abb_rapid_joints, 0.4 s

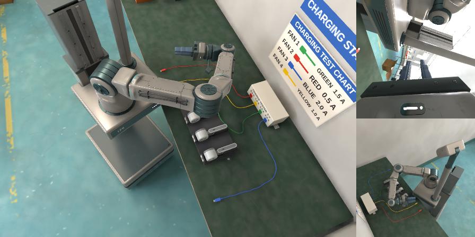R joints -26 81 73 100 0 102 -41, 76 334 217, -68 -73 -3, 26 -28 92, 24. Torso joints 480. Base. Camera 592 -161 991, -30 32 -90, 65 76 6
MoveAbsJ [-26.0,81.1,73.3,100.1,0.4,101.8,-41.4], vmax, fine, tool0;
g_MoveTo 24.1;
Set_torso [480.2];
Set_base [0.0,0.0,0.0];

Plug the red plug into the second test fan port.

MoveAbsJ [-32.2,85.6,76.8,98.4,-9.5,103.9,-52.9], vmax, fine, tool0;
Set_base [0.1,0.0,0.0];
